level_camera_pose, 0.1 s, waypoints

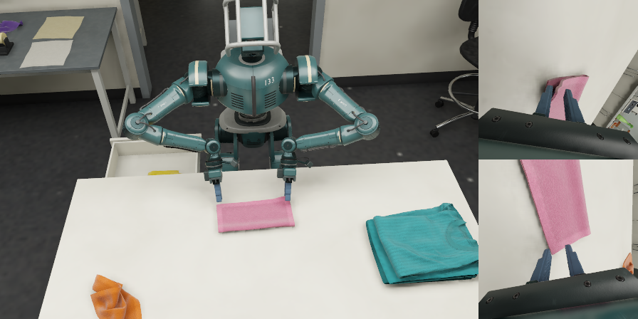R -137 1434 1204, 10 81 -58, 3 -59 -81, 28. L 134 1442 1206, -7 79 -61, 3 -61 -79, 23. Base. Camera 2281, -3 71 70, 100 4 0
R466858551510581442503441419028 L534860552493579439503439421023 B500500500

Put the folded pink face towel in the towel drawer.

R464855552510584447499447415028 L535858553493579438503439421025
